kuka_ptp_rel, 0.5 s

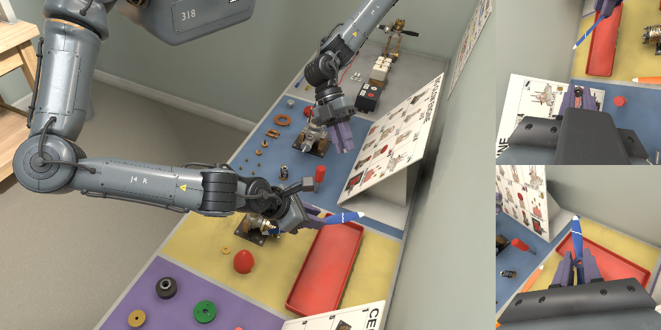R joints 36 43 -64 100 -32 -12 -131, 494 -44 160, 34 70 -63, 90 -44 0, 21. L joints 86 48 -146 132 32 -58 20, 413 153 207, 72 -25 -65, -69 -28 -67, 16. Torso joints 671. Base. Camera 759 -510 838, -52 48 -71, 67 74 2

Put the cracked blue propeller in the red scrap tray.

R: PTP_REL {A1 12.94, A2 -14.64, A3 -9.42, A4 -34.52, A5 -11.81, A6 26.74, A7 -21.32}
R: GRIP(0.0)
L: PTP_REL {A1 -0.02, A2 -0.01, A3 -0.02, A4 0.01, A5 0.05, A6 -0.01, A7 -0.04}
L: GRIP(0.0)
